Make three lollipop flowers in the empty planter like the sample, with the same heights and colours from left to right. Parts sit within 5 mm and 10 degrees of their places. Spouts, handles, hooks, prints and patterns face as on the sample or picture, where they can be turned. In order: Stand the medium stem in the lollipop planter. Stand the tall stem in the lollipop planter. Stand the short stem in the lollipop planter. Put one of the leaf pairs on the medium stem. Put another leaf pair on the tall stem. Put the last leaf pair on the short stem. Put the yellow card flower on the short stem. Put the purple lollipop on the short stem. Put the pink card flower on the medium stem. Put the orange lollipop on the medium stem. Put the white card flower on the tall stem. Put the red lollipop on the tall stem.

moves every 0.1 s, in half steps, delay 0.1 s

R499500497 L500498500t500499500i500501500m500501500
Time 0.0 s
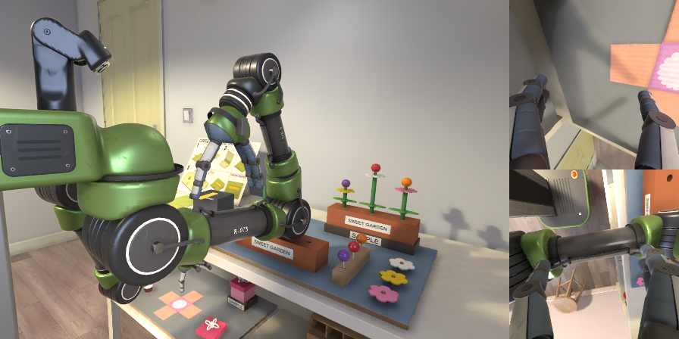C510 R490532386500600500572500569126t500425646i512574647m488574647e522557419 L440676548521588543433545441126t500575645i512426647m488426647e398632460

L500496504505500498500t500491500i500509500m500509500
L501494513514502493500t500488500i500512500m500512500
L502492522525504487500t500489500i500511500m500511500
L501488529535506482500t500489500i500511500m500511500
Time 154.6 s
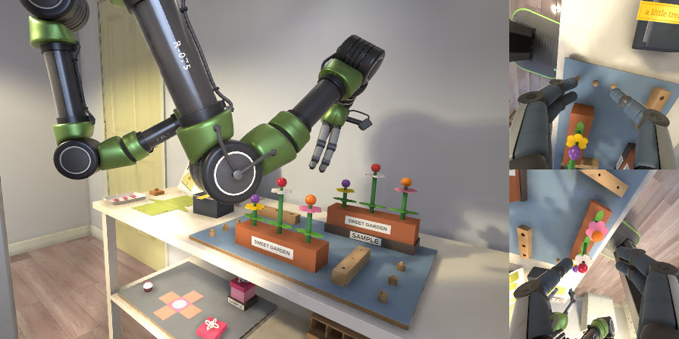C510 R540522417473596505487502401063t500460646i512540646m488539647e489520366 L473548469493600504551500586047t500533645i512469647m488468647e390526433

hold
hold
hold
hold
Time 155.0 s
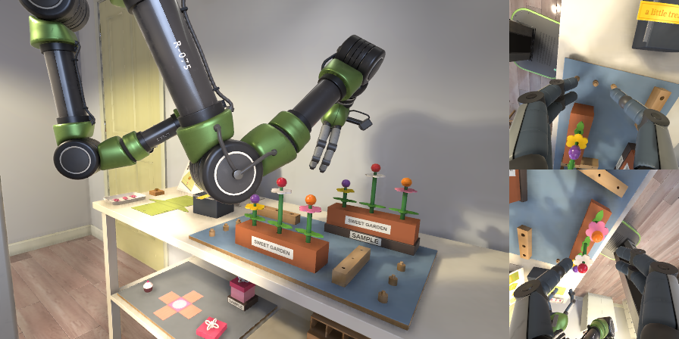C510 R540522417474596505487502401063t500460646i512540646m488539647e490520366 L473548469493600504551500586047t500533645i512469647m488468647e390526433

hold
hold
hold
hold
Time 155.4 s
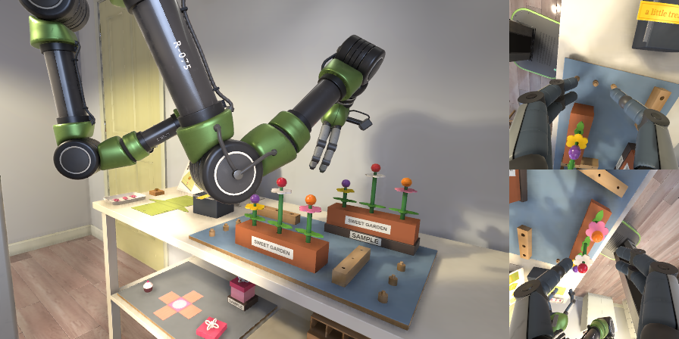C510 R540522417474596505487502401063t500460646i512540646m488539647e490520366 L473548469493600504551500586047t500533645i512469647m488468647e390526433

done
